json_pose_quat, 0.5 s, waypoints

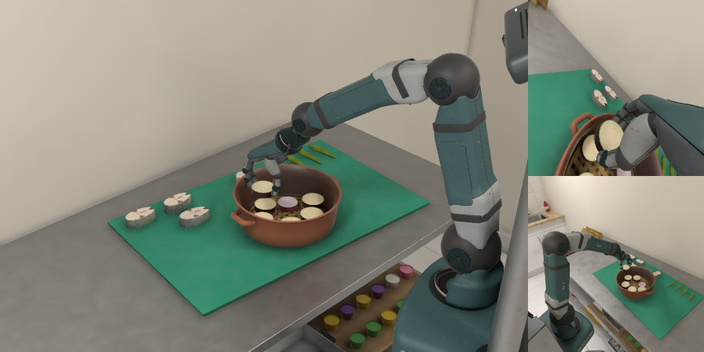R 569 -60 154, 0 1 -100, 99 -16 0, 51, tips 16 13 124, 21 80 125, 4 80 125. Base. Camera -178 1218 1080, 43 -74 -52, -86 -50 0
{"arm": {"position": [0.569, -0.060, 0.154], "rotation": [0.003, -0.761, -0.649, -0.003], "gripper": 0.051, "thumb": [0.016, 0.013, 0.124], "index": [0.021, 0.080, 0.125], "middle": [0.004, 0.080, 0.125]}, "base": [0.000, 0.000, 0.000]}

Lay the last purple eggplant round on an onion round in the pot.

{"arm": {"position": [0.572, -0.189, 0.126], "rotation": [0.002, -0.829, -0.560, -0.001], "gripper": 0.037, "thumb": [0.016, 0.020, 0.124], "index": [0.021, 0.075, 0.125], "middle": [0.004, 0.077, 0.124]}}
